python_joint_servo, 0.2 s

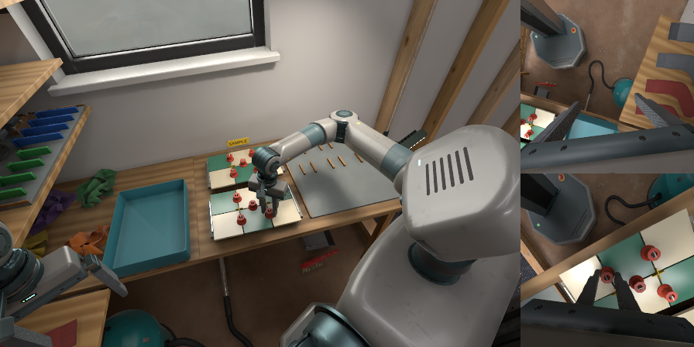R joints 82 26 -85 115 -96 94 -27, 508 -61 69, 0 0 -100, 90 43 0, 35. L joints -5 120 16 113 121 -87 27, 435 479 315, 0 0 -100, 0 100 0, 128. Torso joints 612. Base. Camera 88 289 817, 56 -43 -70, -65 -75 -6
right.servo_j([1.438, 0.453, -1.484, 2.015, -1.669, 1.648, -0.466])
right.gripper.move(0.035)
left.servo_j([-0.079, 2.089, 0.274, 1.966, 2.113, -1.527, 0.474])
left.gripper.move(0.128)
torso.move(0.612)
base.move(0.000, 0.000, 0.000)

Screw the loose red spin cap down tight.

right.servo_j([1.438, 0.457, -1.484, 2.024, -1.674, 1.644, -0.487])
right.gripper.move(0.024)
